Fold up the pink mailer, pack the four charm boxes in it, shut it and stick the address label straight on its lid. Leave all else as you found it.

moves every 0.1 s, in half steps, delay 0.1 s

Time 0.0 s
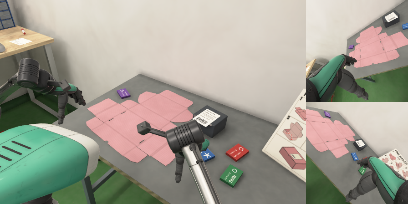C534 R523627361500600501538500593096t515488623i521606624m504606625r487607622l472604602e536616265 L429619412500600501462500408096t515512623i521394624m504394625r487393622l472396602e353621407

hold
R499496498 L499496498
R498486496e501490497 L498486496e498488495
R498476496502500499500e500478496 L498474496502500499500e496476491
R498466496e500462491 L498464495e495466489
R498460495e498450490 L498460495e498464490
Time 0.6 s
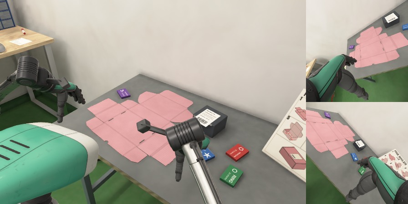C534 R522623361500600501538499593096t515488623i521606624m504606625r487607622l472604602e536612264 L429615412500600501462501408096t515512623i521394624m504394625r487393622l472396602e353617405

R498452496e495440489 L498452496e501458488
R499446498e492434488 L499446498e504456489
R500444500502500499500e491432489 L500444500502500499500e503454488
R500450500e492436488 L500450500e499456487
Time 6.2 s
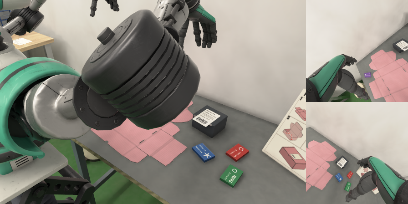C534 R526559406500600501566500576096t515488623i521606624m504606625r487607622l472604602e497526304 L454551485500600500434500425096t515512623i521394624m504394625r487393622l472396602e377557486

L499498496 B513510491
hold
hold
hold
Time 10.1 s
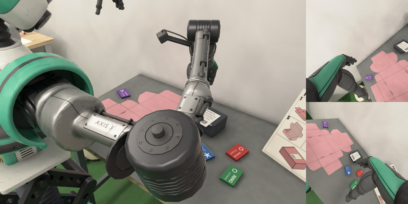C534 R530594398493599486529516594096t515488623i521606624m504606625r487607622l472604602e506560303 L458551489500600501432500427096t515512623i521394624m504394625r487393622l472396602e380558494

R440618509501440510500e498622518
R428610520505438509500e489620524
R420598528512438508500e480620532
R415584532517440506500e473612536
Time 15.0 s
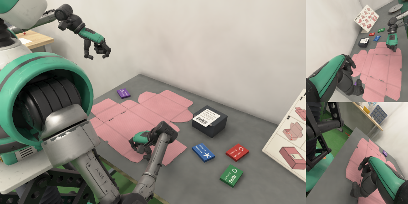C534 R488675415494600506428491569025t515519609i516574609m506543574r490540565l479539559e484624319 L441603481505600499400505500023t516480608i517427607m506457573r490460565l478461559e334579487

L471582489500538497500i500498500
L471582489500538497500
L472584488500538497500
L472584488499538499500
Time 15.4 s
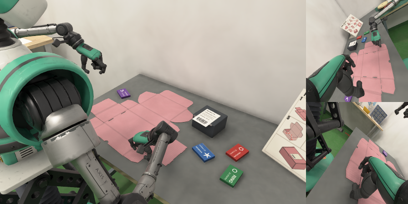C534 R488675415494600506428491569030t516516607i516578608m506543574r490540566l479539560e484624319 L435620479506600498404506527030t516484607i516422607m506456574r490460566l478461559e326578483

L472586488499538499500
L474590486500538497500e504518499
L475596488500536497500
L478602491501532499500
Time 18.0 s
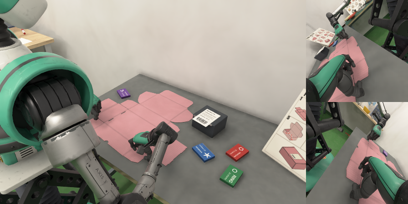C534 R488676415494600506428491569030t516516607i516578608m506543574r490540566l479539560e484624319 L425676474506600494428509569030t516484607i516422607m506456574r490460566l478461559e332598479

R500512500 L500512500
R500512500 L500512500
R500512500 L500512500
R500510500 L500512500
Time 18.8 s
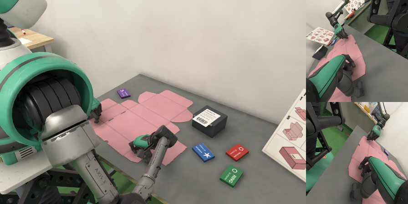C534 R488680415494600506428492569029t516516607i516578608m506543574r490540566l479539560e483625320 L425681474507600494428509568030t516484607i516422607m506456574r490460566l478461559e334600479

hold
hold
hold
hold
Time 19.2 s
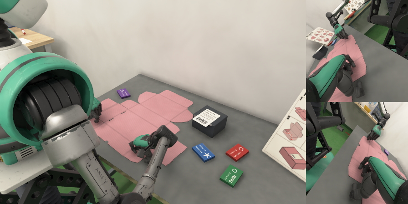C534 R488680415494600506428491569030t516516607i516578608m506543574r490540566l479539560e483625320 L425680474506600494428509568030t516484607i516422607m506456574r490460566l478461559e333600479

R499502499 L500502500
R500504500 L500504500
R500506500 L500504500
hold
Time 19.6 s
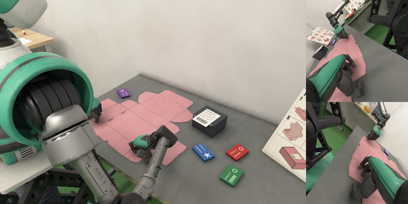C534 R488680415494600506428491569030t516516607i516578608m506543574r490540566l479539560e483625320 L425681474506600494428509568030t516484607i516422607m506456574r490460566l478461559e334600479

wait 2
L500502500
L500506500
R500500500500500500500 L500500500
hold
Lt500501500
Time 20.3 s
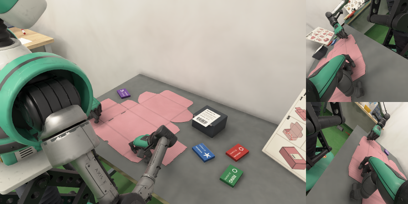C534 R488680415494600506428492569030t516516607i516578608m506543574r490540566l479539560e483625320 L425681474506600494428509568030t516484607i516422607m506456574r490460566l478461559e334600479

hold
Rt499499501 Lt499501500
hold
hold
Rt500499500
hold
L501502501
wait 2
L500502500
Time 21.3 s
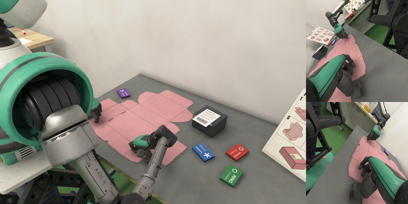C534 R488680415494600506428492569030t516515607i516578608m506543574r490540566l479539560e483625320 L425681474506600494428509568030t516484607i516422607m506456574r490460566l478461559e334600479

R499500501501500501500 L501502499499500499500
R496496504504500504500 L504500496496500496500
R494494505505500506500 L506500495495500494500
R494494508505498506500 L507500493495500494500
R493496507t500501500 L509500492
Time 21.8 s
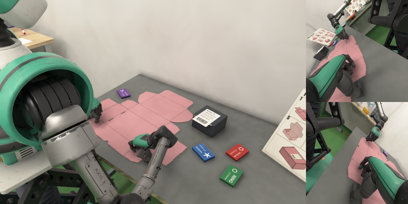C534 R487680416492599508428488569031t516515607i516578608m506543574r490540566l479539560e483625320 L426681474509599492428512568031t516485607i516422607m506456574r490460566l478461559e333601478

R491498508501500501500 L510500490
R491500508 L510500490499502499500
R491500508 L510500490
R500500500 L500500500500500500500
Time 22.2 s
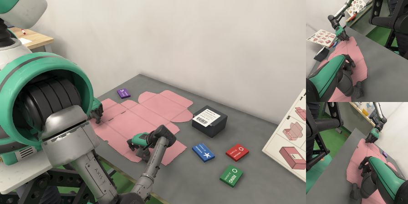C534 R486679417491599509428487568031t516515607i516578608m506543574r490540566l479539560e482626320 L428680472510599491428513569031t516485607i516422607m506456574r490460566l478461559e334602478

Lt500499500
Lt500498500
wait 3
L501502499
R496504504496500498500t500500499 L506504495503500503500
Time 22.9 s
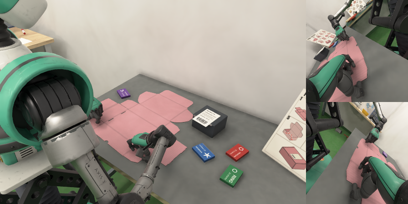C534 R486679417490599509428487568030t516515607i516578608m506543574r490540566l479539560e482626320 L427680472510599491428513568031t516485607i516422607m506456574r490460566l478461559e334602478

R491506508492500494500 L510506490503500506500t500499499
R490502510t500501499 L510502490503502506500
R491496508497500497500 L507496490
R491492505496500496500 L507492490504502504500
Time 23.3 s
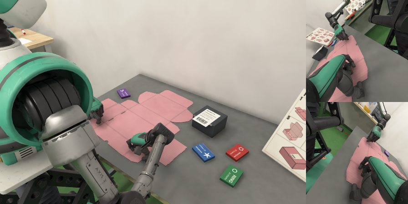C534 R485680418494600505428492569033t516513608i516578608m506543574r490540566l479539560e483626322 L428681472506600494428509569032t516486608i516422607m506456574r490460566l478461559e335602479

R491488505493500493500t499504498 L507490490507500507500
R491486505489500488500 L509488492512500510500t499496498
R491486508486498485500t499505497 L507486490514500515500t499495497
R490484510482498481500 L510484488516500518500
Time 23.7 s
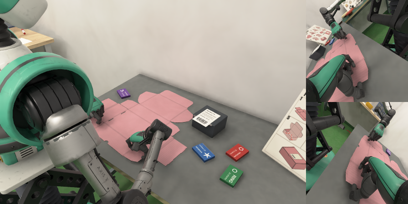C534 R485678418500600499428501569033t517513608i516578608m506543574r490540566l479539560e485626323 L428679472500600500428500569033t517487608i516422607m506456574r490460566l478461559e337601480

R487484512481500479500t498506497 L512484486519502521500t499494497
R484484515478500477500 L516484482522502523500
R481482518477498475500 L518482481524502526500t498494496
R478480520480500478500t498506496 L522480477522500523500
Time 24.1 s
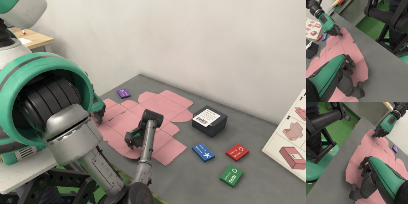C534 R485676418513598486429519568032t517513608i516578608m506543574r490540566l479539560e487626328 L429677472487598512429482568033t517487608i516422607m506456574r490460566l478461559e340601482

R475478523485500484500t497507495 L526478476516500515500t498493496
R471476527497500497500 L531476471503500503500t498493495
R466476531508498509500t497508495 L532476467489502491500t497492495
R463478534518498522500t497508495 L535478465479502481500
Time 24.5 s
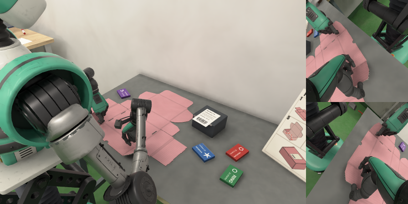C534 R481669421524594477433533566032t517513608i516578608m506543574r490540566l479539560e488627337 L432670469476594523431467565033t517487608i516422607m506456574r490460566l478461559e347603483

R463484534524498529500t497508495 L537484463473502473500t497491495
R468494533527498532500 L535492465470500471500
R472502531527500532500 L531502471467500470500t498496497
R479508528527500532500t499498500 L528510480469500472500t499502499
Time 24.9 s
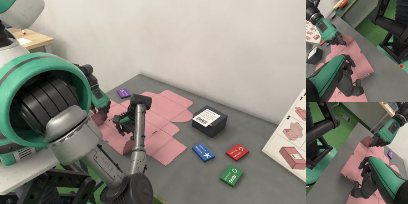C534 R474664427510599491428514568023t514523604i516578608m506543574r490540566l479539560e486628336 L438665462491599510428487569023t515477604i516422607m506456574r490460566l478461559e345603482

R481516523526500528500t499495501 L525516483473500474500t500505501
R481526521520500522500t500493502 L522524482481498479500t500506501
R478526520515500516500t501494501 L521524481485498484500t500506501
R482528516510500510500t501494500 L519528482489500488500t501506501
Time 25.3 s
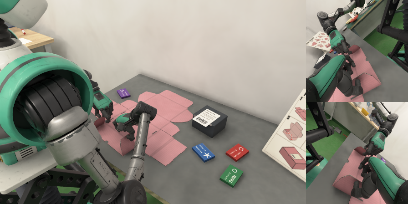C534 R469667433491599509428487568026t514519606i516578608m506543574r490540566l479539560e480631333 L444668456509599491428513568026t514480605i516422607m506456574r490460566l478461559e343608479

R484530512508500509500t501495500 L516530485492500491500t501505500
R488532511507500507500 L510530488493500493500t501504500
R488528508507500507500 L507528490493500493500
R490522507505500506500t501497499i500503499 L507524490495500494500t501503499
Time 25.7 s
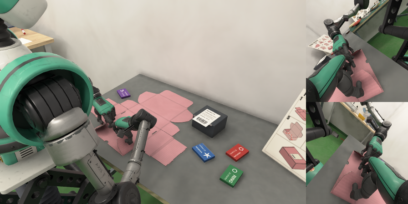C534 R466673436485598514429479567029t515515607i516576608m506543574r490540566l479539560e477633333 L447674454516598485429522567029t515484607i516424607m506456574r490460566l478461559e344611476

R490518507504500504500e483508502 L507520490497500497500i499496500
R491514505t501498499i499505499 L507514493i499495500
R491510505i499507500 L506512492t500502499i499494500
R491506505 L506506492501500501500i499494500
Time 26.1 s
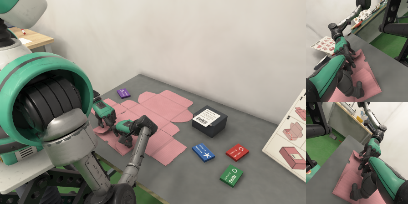C534 R466677436481597517430474567029t516515607i516574607m506543574r490540566l479539560e475634333 L448677453519597482430526567029t516485607i516425608m506456574r490460566l478461559e344613475

R491502505i499508500 L506502492i499494500
R491488505i499508499 L505488493e504490510
R494470503i499508499 L503470497i499493499
R499444501496500496500i499508499 L500446500505500506500
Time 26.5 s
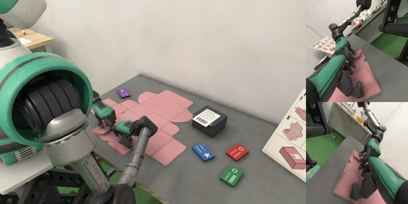C534 R466676436481597517430474567030t516515607i516576608m506543574r490540566l479539560e475633333 L447677453519596481430527566030t516485607i516424608m506456574r490460566l478461559e344613475

R504426496493500493500t500499499 L494428505508500509500t500501499
R522414488490500490500 L485418522510500510500
R546418479490500490500t500500499 L476420547510500510500t500499500
R577444472493500493500t500501500i501497501 L466446575508500509500i500503501
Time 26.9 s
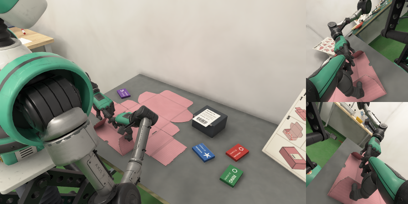C534 R468663435484598515430478568034t516515607i515584607m506543574r490540566l479539560e479631332 L446664455517597484430523567034t516485607i515417607m506456574r490460566l478461559e342606479

R597474467494500497500i501495501 L462474595i500504501
R606494464496500498500e532478490 L459496603501500504500
R609502464497500497500i500497500e526480492 L461504607501500504500i500502500
R609508464497500497500 L461508607
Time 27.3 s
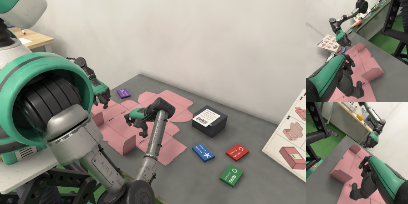C534 R488656427488599511429483568031t516516607i516580608m506543574r490540566l479539560e488625329 L437657475512598488429517568031t516484607i516421608m506456574r490460566l478461559e337598482

R609512464497500497500 L461512607503502503500
R604526469496500496500 L465526601504500504500
R597538475496500496500 L472540594504500504500
R583548483495500494500 L480552581505500506500
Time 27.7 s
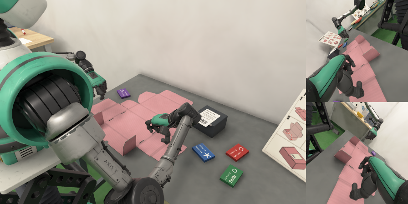C534 R507659421489599510429485569030t516516607i516578607m506543574r490540566l479539560e493622330 L431660494511599489429515568031t516484607i516421608m506456574r490460566l478461559e338598482

R567552490495500494500 L488554566505500506500
R548550493495500494500 L493552548505500506500
R534542496 L496542534e530510505
R518524499 L498526518504500502500
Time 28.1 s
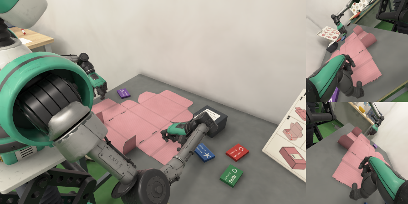C534 R522670418492599506428490569030t516516607i516578607m506543574r490540566l479539560e496621336 L427671509507599492428511569031t516484607i516421608m506456574r490460566l478461559e347603483

R506510500
hold
hold
hold
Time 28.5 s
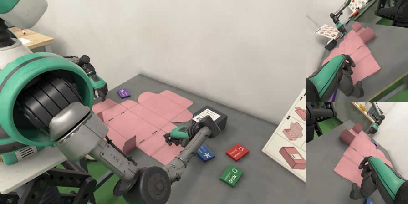C534 R524672419493600506428490569030t516516607i516578607m506543574r490540566l479539560e496621336 L427674511507600493428510569031t516484607i516421608m506456574r490460566l478461559e348603484

R500518500 L501518499
R499534499 L502534496
R497540500 L502540496
R499530499 L500530497
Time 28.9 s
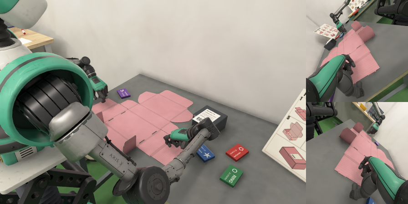C534 R524677418493600506428491569030t516516607i516578607m506543574r490540566l479539560e495622337 L427678510507600493428510569031t516484607i516421608m506456574r490460566l478461559e350605483

R499520501 L500520500
R499510501 L501512499
R495504507 L506508495
R490504510 L510508488
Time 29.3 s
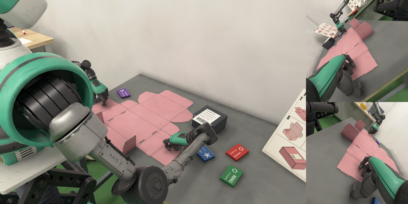C534 R523680419493600506428490569030t516516607i516578607m506543574r490540566l479539560e495623338 L428681510507600493428510569030t516484607i516421608m506456574r490460566l478461559e351606483

R485502514 L513508485
R487502512 L513506485
R488502511 L513506485
R490502510 L510506488
